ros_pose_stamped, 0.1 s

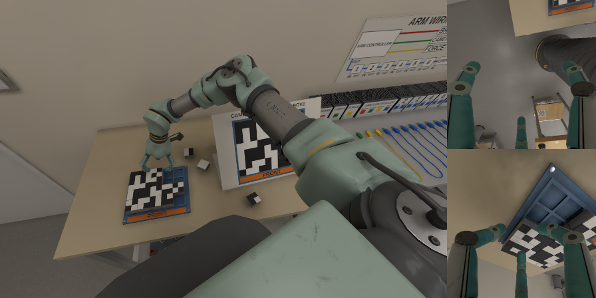R 583 -34 70, 7 27 -96, -95 31 2, 60, tips 0 -38 146, 33 19 147, -33 19 146. L 354 385 407, 0 0 -100, 0 -100 0, 142, tips 0 82 147, 71 -41 147, -71 -41 147. Base. Head -31 50. Camera 92 -37 672, 55 -33 -77, -52 -86 0
right_pose: {position: {x: 0.5830, y: -0.0338, z: 0.0703}, orientation: {x: -0.579, y: 0.803, z: 0.088, w: 0.108}}
right_gripper: {position: 0.0602}
right_thumb: {thumb_x: 0.0000, thumb_y: -0.0378, thumb_z: 0.1464}
right_index: {index_x: 0.0326, index_y: 0.0193, index_z: 0.1465}
right_middle: {middle_x: -0.0334, middle_y: 0.0192, middle_z: 0.1464}
left_pose: {position: {x: 0.3539, y: 0.3847, z: 0.4071}, orientation: {x: 1.000, y: 0.000, z: -0.001, w: 0.001}}
left_gripper: {position: 0.1421}
left_thumb: {thumb_x: 0.0000, thumb_y: 0.0820, thumb_z: 0.1466}
left_index: {index_x: 0.0711, index_y: -0.0411, index_z: 0.1465}
left_middle: {middle_x: -0.0711, middle_y: -0.0410, middle_z: 0.1465}
base: {forward: 0.0000, left: 0.0000, turn_left: 0.000}
head: {pan: -0.542, tilt: 0.874}

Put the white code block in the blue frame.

right_pose: {position: {x: 0.5759, y: -0.0565, z: 0.0798}, orientation: {x: -0.633, y: 0.767, z: 0.071, w: 0.078}}
right_gripper: {position: 0.0600}
right_thumb: {thumb_x: 0.0000, thumb_y: -0.0376, thumb_z: 0.1463}
right_index: {index_x: 0.0330, index_y: 0.0190, index_z: 0.1464}
right_middle: {middle_x: -0.0339, middle_y: 0.0196, middle_z: 0.1463}
left_pose: {position: {x: 0.3541, y: 0.3847, z: 0.4071}, orientation: {x: 1.000, y: 0.000, z: -0.001, w: 0.001}}
base: {forward: -0.0001, left: 0.0000, turn_left: 0.000}
